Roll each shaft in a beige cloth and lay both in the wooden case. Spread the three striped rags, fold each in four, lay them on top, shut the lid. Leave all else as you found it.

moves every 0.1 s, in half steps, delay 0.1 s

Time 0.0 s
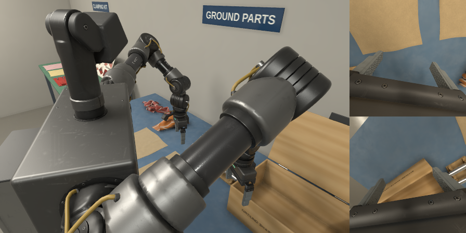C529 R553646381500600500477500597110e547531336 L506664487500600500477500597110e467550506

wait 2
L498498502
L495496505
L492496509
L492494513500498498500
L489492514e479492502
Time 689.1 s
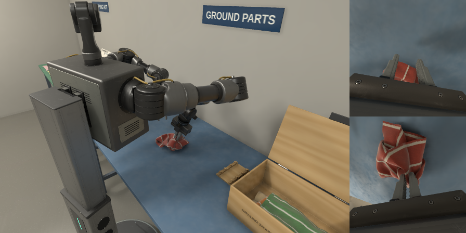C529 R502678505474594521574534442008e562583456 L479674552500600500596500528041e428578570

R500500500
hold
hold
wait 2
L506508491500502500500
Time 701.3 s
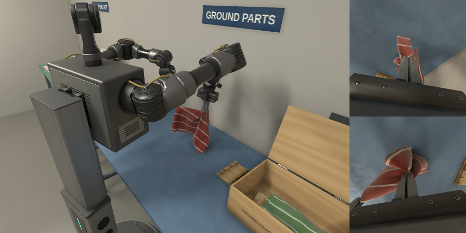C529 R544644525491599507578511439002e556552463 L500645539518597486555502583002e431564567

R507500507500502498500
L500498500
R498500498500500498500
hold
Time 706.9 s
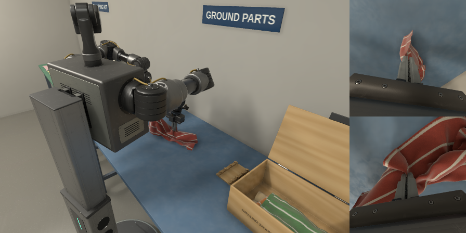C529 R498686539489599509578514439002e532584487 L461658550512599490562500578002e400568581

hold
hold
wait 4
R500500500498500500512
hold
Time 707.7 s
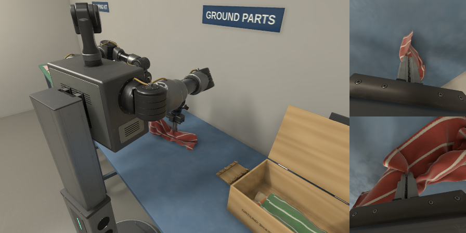C529 R498686539489599509578514439002e532584487 L461658550512599490562500578002e400568581

hold
hold
R500498500502500500514
R500496500
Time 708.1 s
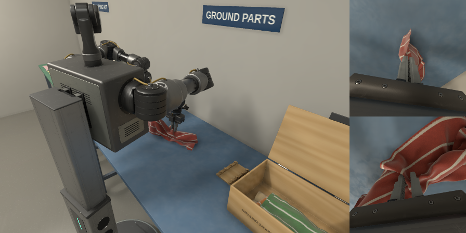C529 R498686539489599508578514439021e531584488 L461658550512599490562500578002e400568581

R500494500500500500506
R500490500
R500484498
R505476495500500498500
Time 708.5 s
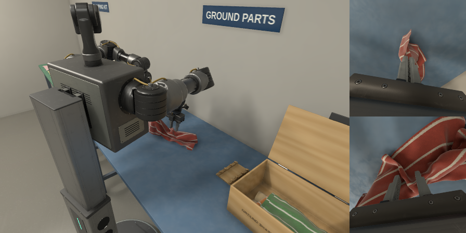C529 R498684539489599509578514439034e531583488 L461658550512599490562500578002e400568581

R510466490498500498500
R515454484496500497500
R520450481496504497500
R522458480497512495500
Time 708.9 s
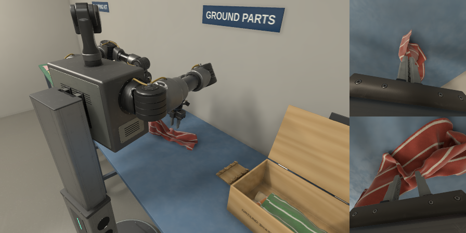C529 R500677537491599507578512439034e534578486 L461658550512599490562500578002e400568581

R524472478495522495500
R524482478494532497500
R524490478494536499497
R525494476494538499500
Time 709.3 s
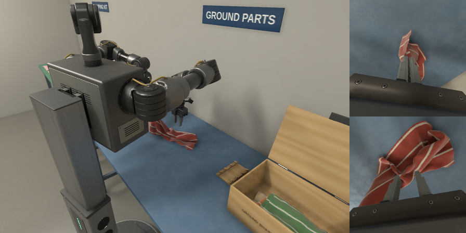C529 R505671532494600506567508426034e538573484 L461658550512599490562500578002e400568581

R527496476494538497500
R527496476496538497500
R527496476496540497500
R527496476494540497500e514496488
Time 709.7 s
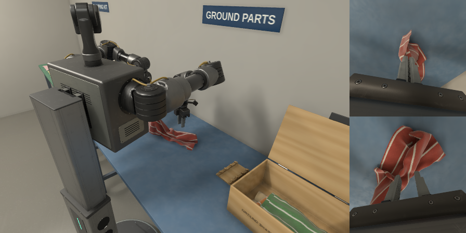C529 R510671528497600504545505411031e542574481 L461658550512599490562500578002e400568581

R527496476494538497500
R527498476494538497500
R525500476496538497500
R525502476496538497500
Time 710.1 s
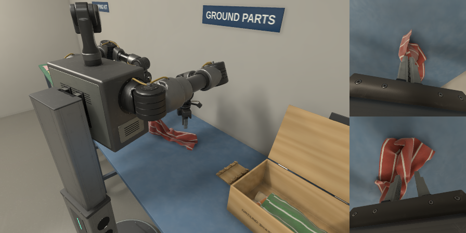C529 R515670523500600501520501402031e545574478 L461658550512599490562500578002e400568581

R525506476498538500497
R524508478500540500500
R522510480500540500500
R522510480500538500500
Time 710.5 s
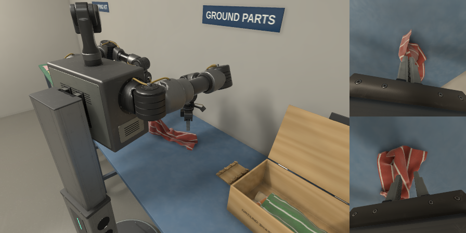C529 R520671519500600500493500400028e549576474 L461658550512599490562500578002e400568581

R522512480500538500500
R522512480500538500500
R522512480500540500500
R522510480500540500500e516508480
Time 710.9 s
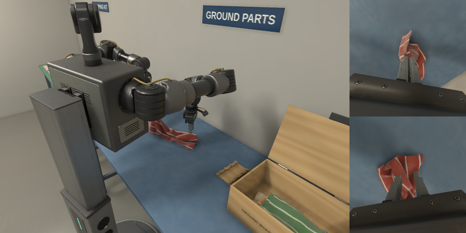C529 R524674515500600500467500406028e553579469 L461658550512599490562500578002e400568581

R522510480500538500497
R522512480500538500497
R517510483500532500497
R512506488500520500500
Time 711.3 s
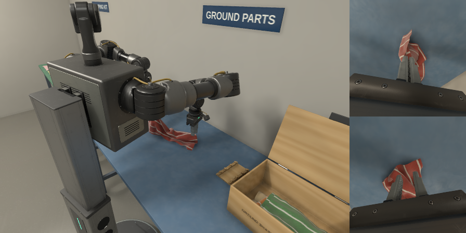C529 R529676511500600500443500418025e557581465 L461658550512599490562500578002e400568581

hold
hold
hold
hold
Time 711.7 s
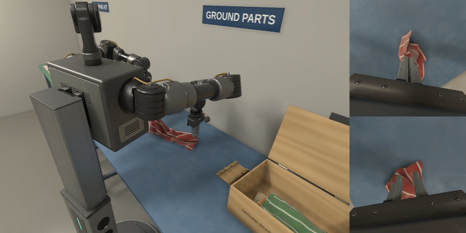C529 R530676510500600500438500422025e558582463 L461658550512599490562500578002e400568581

hold
R494512499500496500500
R490526500500490500500
R484542499500486500500
R482550501500484500500
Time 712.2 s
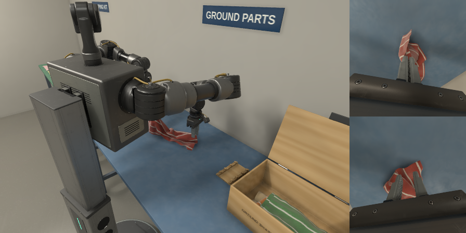C529 R529679510500600500440500420025e557583464 L461658550512599490562500578002e400568581

R482550499500484500500
R484546499500488500500
R490542498500492500500
R492540499
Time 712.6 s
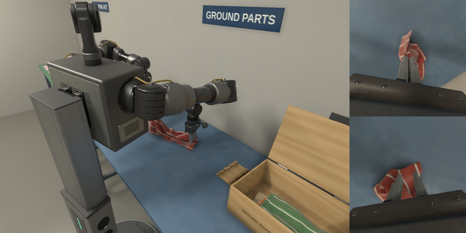C529 R525688510500600500449500414025e554590465 L461658550512599490562500578002e400568581

R496536499
R496532499
R498524500
R498516500e498504502
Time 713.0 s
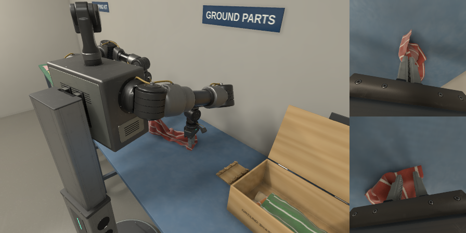C529 R524696510500600499450499413025e552595466 L461658550512599490562500578002e400568581

R500508500
R501506496
R496506487
R490506474500496500500
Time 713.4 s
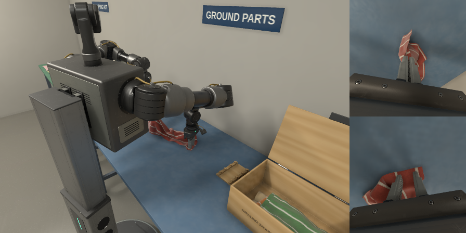C529 R524697510500600500450500413025e552596467 L461657550512599490562500578002e400568581

R487506461500494500500
R487506457500494500500
R488506455500494500500
R485506457
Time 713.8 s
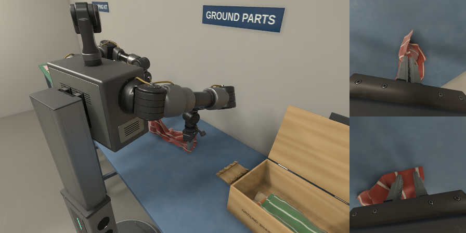C529 R522697504500600500453500412025e554596463 L461658550512599490562500578002e400568581

R485506457498494500500
R485506457498494500500
R486506455498494500500
R488506455500494500500
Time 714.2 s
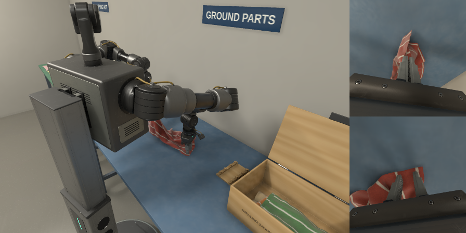C529 R519697496501600500456500410025e557597460 L461658550512599490562500578002e400568581

R487506457500494502500
R487506457498494502500e508502487
R486506455498494500500
R485506457498494500500
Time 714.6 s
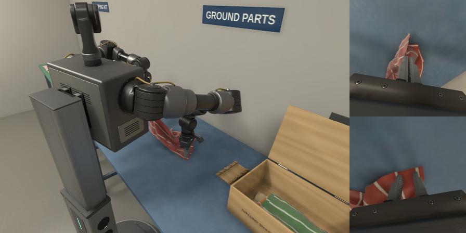C529 R517697488500600500460500409025e559597456 L461658550512599490562500578002e400568581

R485506457500494500500
R487506457500494500500
R487506457498494500500
R489504461498496500503
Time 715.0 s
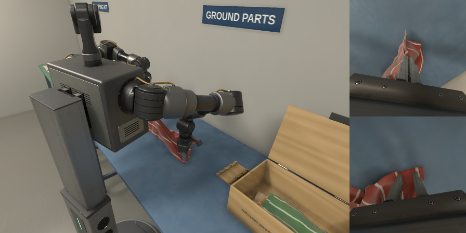C529 R514697481500600500463501407025e560598454 L461658550512599490562500578002e400568581

R492494476498498500503
R498482489500498500504
R502466502
R505458507500500500503
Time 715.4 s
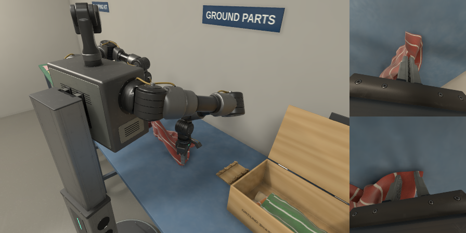C529 R512696476500600500465500406029e561598453 L461658550512599490562500578002e400568581

R511458520
R516464533500500500504
R524468549e499460516
R530472560500500500504
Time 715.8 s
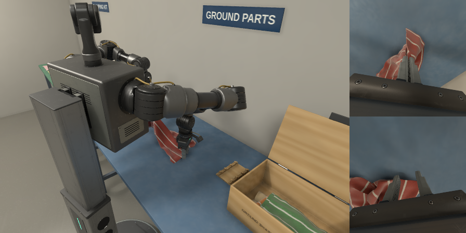C529 R514688479500600500466500406036e562592454 L461657550512599490562500578002e400568581

R532474569
R532474569500500500503
R530474562
R527478554
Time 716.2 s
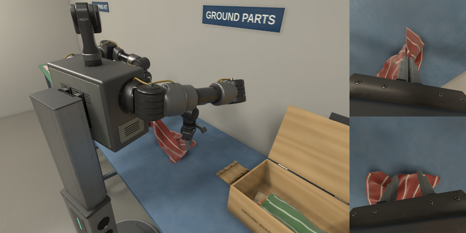C529 R520683492500600500466500406043e561585458 L461658550512599490562500578002e400568581

R521484542
R516488533500500500500
R509494518
hold
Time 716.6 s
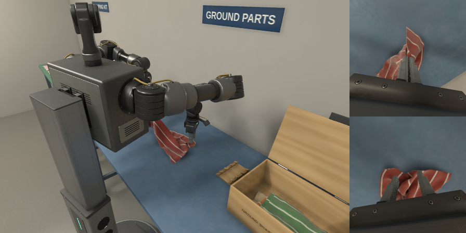C529 R525679501500600500466500406043e559582460 L461658550512599490562500578002e400568581

R500500500
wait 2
R493510503
R485524503500498500503
R479536506
